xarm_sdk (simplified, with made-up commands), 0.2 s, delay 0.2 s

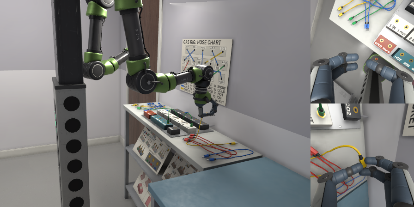R 562 -160 984, 59 0 -81, 81 0 59, 0, tips 0 -7 128, 12 13 132, -12 -1 126. L 356 339 1062, 0 30 -95, 46 -85 -27, 16, tips 0 17 129, 12 -16 131, -12 -16 131. Base. Camera -215 -1118 1334, 41 88 -24, 91 -42 3
right.set_servo_cartesian([562.3, -159.8, 984.4, 143.7, 0.0, 90.2])
right.set_gripper_position(0)
right.move_thumb(0.0, -7.4, 127.6)
right.move_index(11.5, 12.9, 131.7)
right.move_middle(-11.5, -1.0, 126.3)
left.set_servo_cartesian([356.3, 339.1, 1062.1, -164.4, -8.3, 26.3])
left.set_gripper_position(105)
left.move_thumb(0.0, 16.8, 129.4)
left.move_index(11.5, -15.9, 130.7)
left.move_middle(-11.5, -15.9, 130.7)
base.move(0.0, 0.0, 0.0)

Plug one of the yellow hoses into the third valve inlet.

right.set_servo_cartesian([567.8, -121.8, 988.8, 151.9, -20.5, 71.7])
right.move_thumb(0.0, -0.3, 124.3)
right.move_index(11.5, -1.5, 122.9)
right.move_middle(-11.5, -1.4, 126.6)
left.set_servo_cartesian([356.1, 339.1, 1062.1, -164.4, -8.2, 26.3])
left.set_gripper_position(108)
left.move_thumb(0.0, 17.0, 129.5)
left.move_index(11.5, -16.1, 130.5)
left.move_middle(-11.5, -16.1, 130.5)
